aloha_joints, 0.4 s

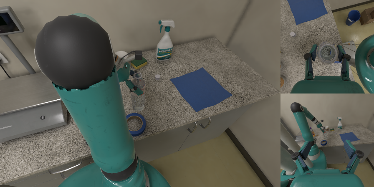R joints 9 -9 111 61 95 82, 312 -110 456, -6 99 -12, 99 5 -12, 96. L joints 88 -18 125 38 69 54, 205 449 209, 58 -19 -79, -32 -95 0, 58. Torso joints 588. Camera 84 72 659, 20 59 -79, 95 -32 0
[1.529, -0.307, 2.190, 0.669, 1.207, 0.946, 0.61, 0.150, -0.159, 1.942, 1.061, 1.664, 1.428, 1.00, 0.588]

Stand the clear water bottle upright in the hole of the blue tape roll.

[1.667, -0.393, 2.295, 0.621, 1.317, 0.753, 0.51, 0.152, -0.159, 1.943, 1.061, 1.665, 1.427, 1.00, 0.589]
